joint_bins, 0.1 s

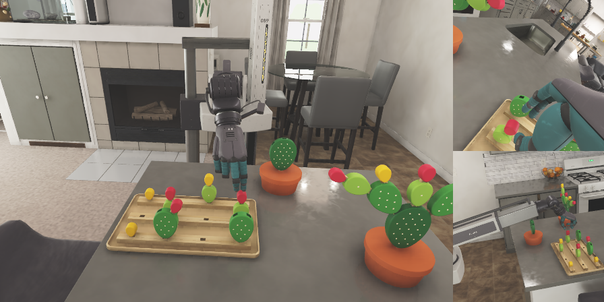R joints 8 101 202 7 -64 -2, 828 -72 142, 2 10 -100, 100 -10 1, 33, tips 15 24 122, 24 72 123, 6 72 123, -8 32 78, -18 32 70. Torso joints 625. Base. Camera 1416 -187 507, -89 12 -43, 13 99 2

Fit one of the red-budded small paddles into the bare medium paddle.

128 125 127 129 131 128 77 128 130 128 128 126 128 128 126 128 128 128 128 128 128 128 128 128 128 128
